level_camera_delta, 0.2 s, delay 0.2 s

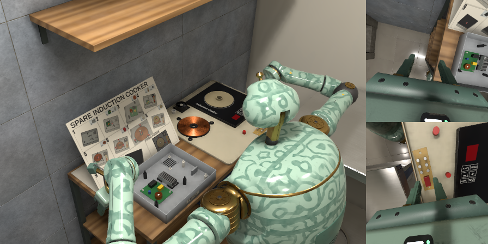R 378 1010 1369, -3 100 -4, -81 0 59, 30. L -212 926 781, -28 93 25, 66 0 75, 59. Base. Camera 1079, 1 61 79, 100 -1 0

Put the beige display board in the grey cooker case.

R507503507501500499500 L500500500 B500500500
